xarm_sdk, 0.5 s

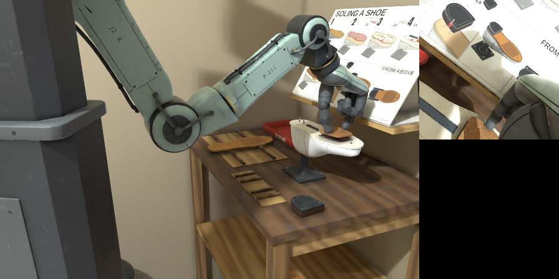R 385 -512 970, 3 1 -100, 51 -86 1, 19, tips 20 30 149, 20 83 150, 8 52 81, -14 50 72. Camera -494 -342 1236, 93 16 -33, 16 -99 -3
arm.set_servo_cartesian([385.4, -512.2, 969.9, 179.7, -1.5, 31.0])
arm.set_gripper_position(139)
arm.move_thumb(19.8, 30.0, 148.6)
arm.move_index(20.2, 83.5, 149.6)
arm.move_middle(8.1, 52.5, 80.9)
arm.move_ring(-13.7, 49.6, 71.8)

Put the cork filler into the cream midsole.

arm.set_servo_cartesian([385.3, -514.6, 953.7, 179.4, -2.0, 32.0])
arm.set_gripper_position(31)
arm.move_thumb(19.8, 34.2, 147.7)
arm.move_index(20.8, 79.4, 148.8)
arm.move_middle(8.1, 52.5, 81.2)
arm.move_ring(-13.7, 49.6, 71.9)
